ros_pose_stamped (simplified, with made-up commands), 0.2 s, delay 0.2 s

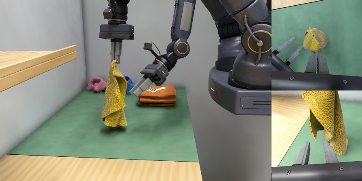R 453 146 938, 66 44 -61, 46 -88 -13, 30. L 522 125 1047, 5 17 -99, 96 -26 0, 3. Base. Camera 332 1102 1192, 12 -96 -25, -99 -12 -2
right_pose: {position: {x: 0.4532, y: 0.1458, z: 0.9385}, orientation: {x: -0.877, y: -0.187, z: -0.410, w: 0.163}}
right_gripper: {position: 0.0299}
left_pose: {position: {x: 0.5224, y: 0.1248, z: 1.0474}, orientation: {x: -0.792, y: -0.605, z: -0.069, w: 0.052}}
left_gripper: {position: 0.0029}
base: {forward: 0.0000, left: 0.0000, turn_left: 0.000}

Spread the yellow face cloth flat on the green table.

right_pose: {position: {x: 0.4587, y: 0.1513, z: 0.9327}, orientation: {x: -0.877, y: -0.188, z: -0.410, w: 0.163}}
left_pose: {position: {x: 0.5223, y: 0.1247, z: 1.0475}, orientation: {x: -0.791, y: -0.606, z: -0.069, w: 0.052}}
left_gripper: {position: 0.0000}
base: {forward: 0.0000, left: 0.0002, turn_left: 0.000}
